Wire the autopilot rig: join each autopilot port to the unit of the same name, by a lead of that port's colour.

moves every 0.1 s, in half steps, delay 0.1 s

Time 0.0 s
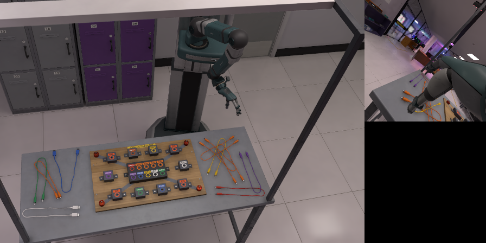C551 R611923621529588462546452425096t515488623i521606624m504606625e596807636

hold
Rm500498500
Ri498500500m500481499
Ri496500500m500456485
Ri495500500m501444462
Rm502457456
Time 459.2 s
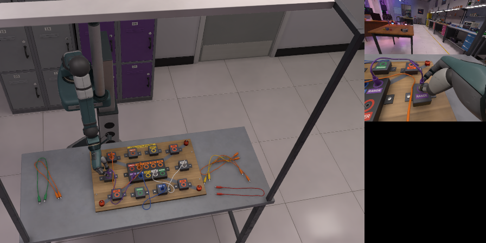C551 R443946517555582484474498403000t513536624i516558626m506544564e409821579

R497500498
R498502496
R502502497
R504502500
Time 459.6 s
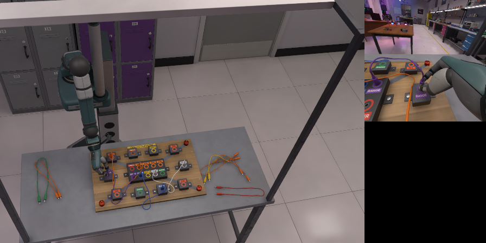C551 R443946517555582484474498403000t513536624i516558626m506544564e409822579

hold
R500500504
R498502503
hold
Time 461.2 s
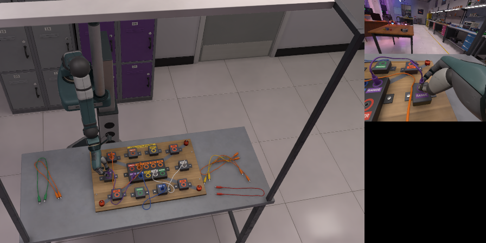C551 R443947517555582484474498403000t514536624i516557625m507545563e409822579

hold
hold
R500506500t502517494i503485494
Ri503484494
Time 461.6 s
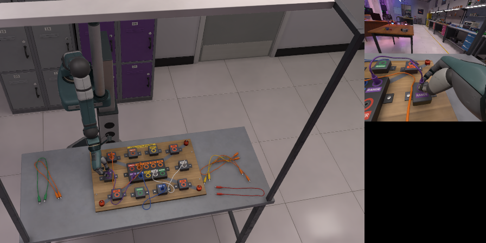C551 R443947517555582484474498403000t513536624i516557625m507545563e409823579

R498506499
R498506499
hold
R501506498500500500500
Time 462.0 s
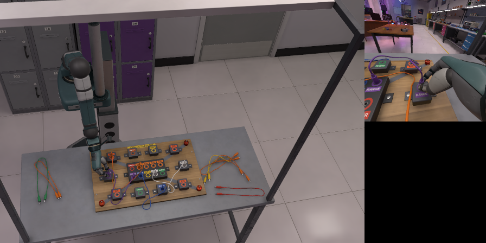C551 R443948517555582484474498403000t514537624i517557625m507545563e409823578

hold
hold
R500508500
R500510500
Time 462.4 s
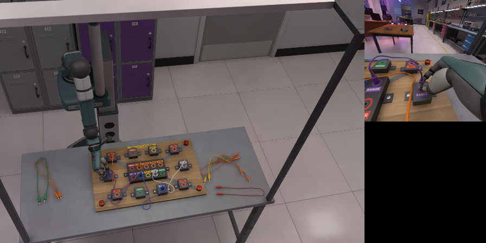C551 R443948517555582484474498403000t514537624i517557625m507545563e409823578

R498510499
R498512499
R501514498t502516494i502485494
R503514499
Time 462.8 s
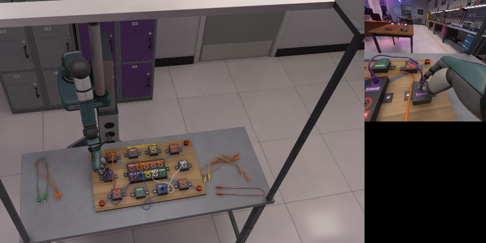C551 R443948517555582483474498403000t514537624i517557625m507545563e410824578

R502514501
R499514502
hold
R497512501
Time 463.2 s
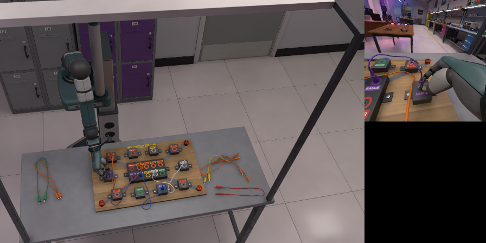C551 R443949517555582483474498403000t515537624i517558625m507545563e410824577

hold
R500510500
R503510499t500515495
hold
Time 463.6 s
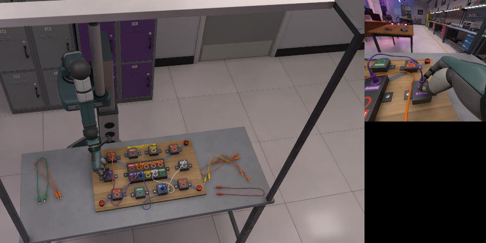C551 R443949517555582483474498403000t515537624i517558625m507545563e410825577

R500510500
hold
Rt500512496i501489496
R500504500t500504499i500496499
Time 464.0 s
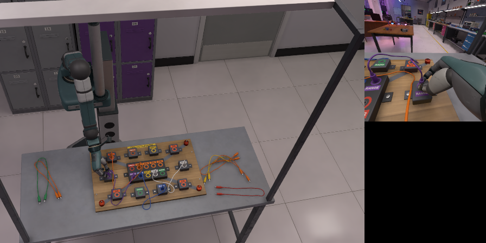C551 R443949517555582483474498403000t514537624i517557625m507545563e410825577

R501498498t500499500i500501500
Rt500497500i500503500
Rt500495500i500505500
R500500500t501494500i499506500m500498503
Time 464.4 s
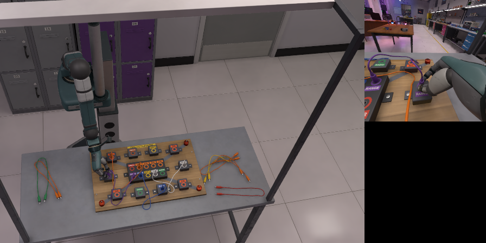C551 R443949517555582484474498403003t514534624i517560625m507545563e410824578

Ri499504500m500499504
Rt501498500m500499508
Ri499500500
R497496501m500500503
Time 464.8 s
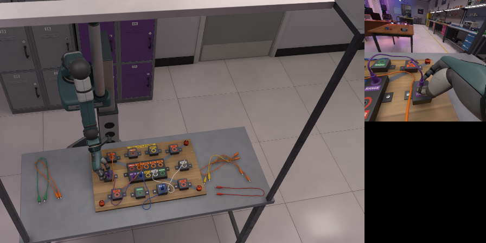C551 R443949517555582484474498403010t515529624i516565625m507543569e410824578

R486484504500502500500m500500502
R474468508500504500500m500500502
R473444510500504500500
R479426508499502502500m500500502
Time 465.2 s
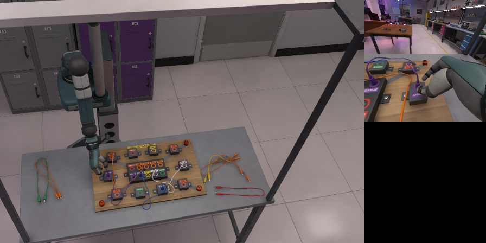C551 R440944518554582483472498404010t515529624i515565625m507543572e408821579

R488424505494492510500m500500502
R494430503489484519500t500495500i500504500
R499444502487480522500
R502458501488480521500t500496500
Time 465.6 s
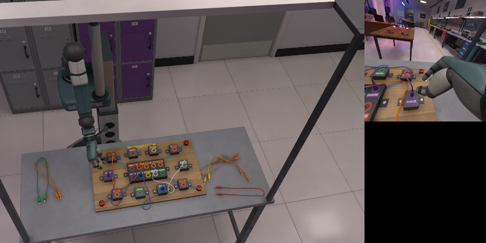C551 R437929519548586482480490403012t515527624i515566625m507543574e403809589

R504472500491484516500
R504482500494490510500
R502492501497494505500
hold
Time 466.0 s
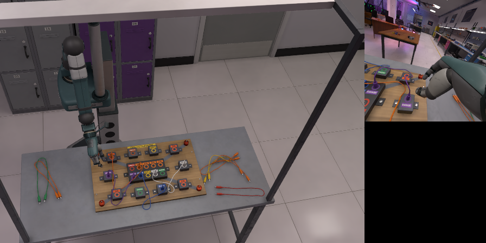C551 R437924519541589481491483402016t515525624i515568625m507543574e402805594

R500500500
R500500500500500500500
B501500499
B510500492
B525500479
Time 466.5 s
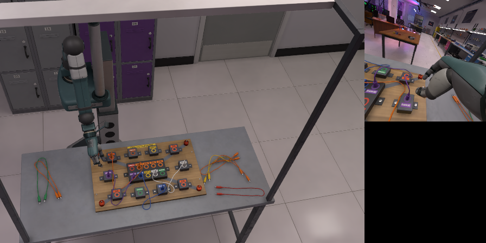C551 R437924519540589481491483402016t515525624i515568625m507543574e401805594

B540499466
B549498457
R496498500 B549498458
B540499467
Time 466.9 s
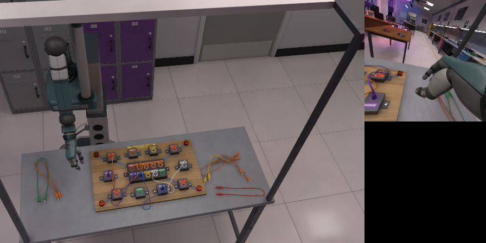C551 R406924512538589477481483403016t515525624i515568625m507543574e383805591

B525499480
R506500501 B511500493
B509500500
R504500500 B518500502
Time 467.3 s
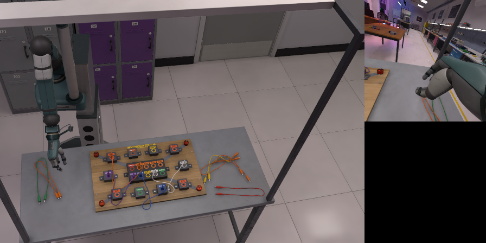C551 R391924509537589475477483404016t515525624i515568625m507543574e367805590

B532500501
R491500499 B543500500
B552500500
B559500500
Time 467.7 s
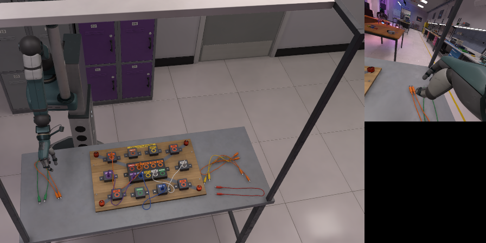C551 R377924508537589475477483404016t515525624i515568625m507543574e356805588

B564500500
B568500500
B569500500
B567500501
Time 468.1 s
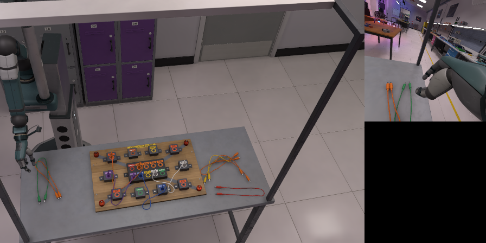C551 R350924505537589475477483404016t515525624i515568625m507543574e330805585

B564500500
B559500500
B552500500
B544500500
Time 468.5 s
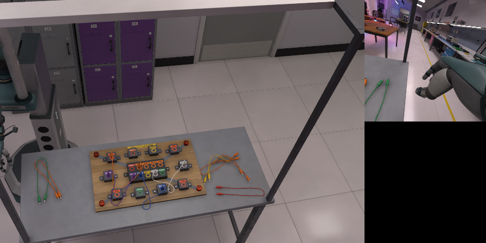C551 R324924502537589475477483404016t515525624i515568625m507543574e303805582

B534500500
B522500500
B510500501
B503500505
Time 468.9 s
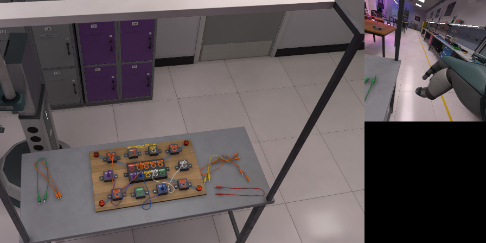C551 R311924500537589475477483404016t515525624i515568625m507543574e288805581

B502500516
B505500530
R499500502 B509500544
R502500501 B512500555
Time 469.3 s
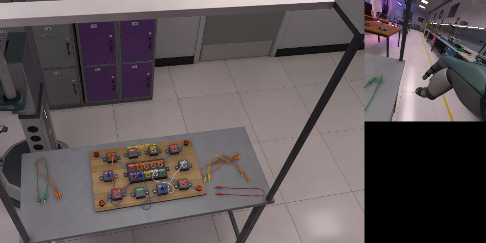C551 R318924502539589477483483403016t515525624i515568625m507543574e289805580

B513501564
B514501572
R502500501 B515501576
B516501578
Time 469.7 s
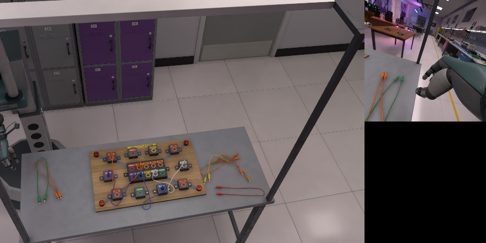C551 R337924508542589485502483402016t515525624i515568625m507543574e293805580

B516501578
B515501575
B514501569
B512501561
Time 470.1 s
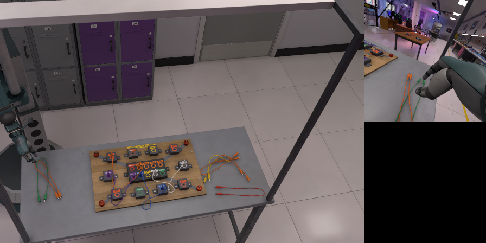C551 R357924520545589495523483404016t515525624i515568625m507543574e299805580

B510501551
B508500539
R500500500 B505500526
R498500499 B502500512
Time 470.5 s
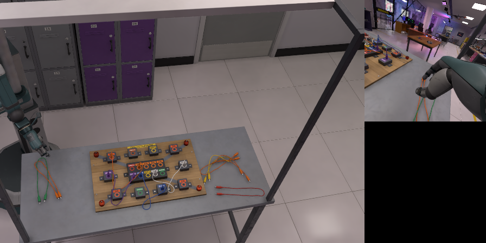C551 R369924529545589501536483408016t515525624i515568625m507543574e302805581

R498500499
hold
hold
hold
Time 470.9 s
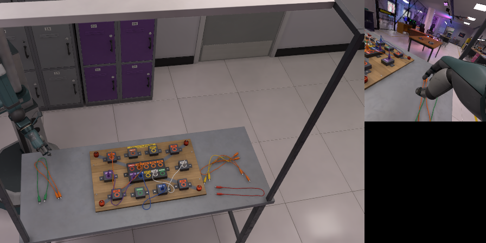C551 R369924530545589501537483409016t515525624i515568625m507543574e303805581

hold
R500502496496498502500
R500504488491494507500
R500508479484488511500
R502512473478484515500
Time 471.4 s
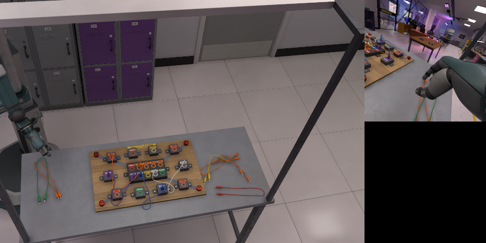C551 R369924529543590500540481410016t515525624i515568625m507543574e303805580

R502514469475482515500
R500516468474480517500
R500516468473480519500
R500516468473480519500
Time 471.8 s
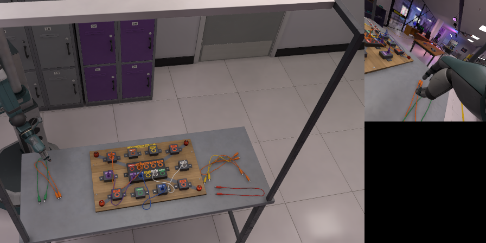C551 R369928522533594489553472420016t515525624i515568625m507543574e305809576

R501516466473480519500
R499516467473482519500
R499516467473482519500
R500518468472482521500
